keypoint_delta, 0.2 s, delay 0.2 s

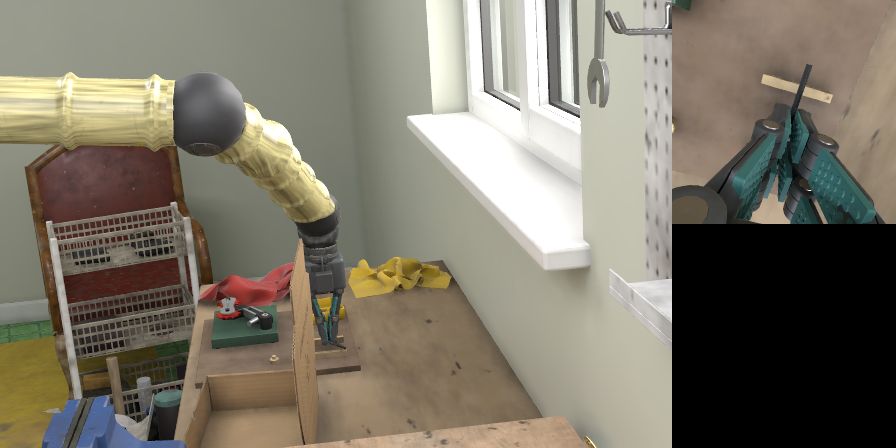R -73 671 1799, 0 100 -1, 100 0 7, 3. Base. Camera 720, -2 25 97, 100 9 0

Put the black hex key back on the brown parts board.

R483510498503501501494501500 B500500500
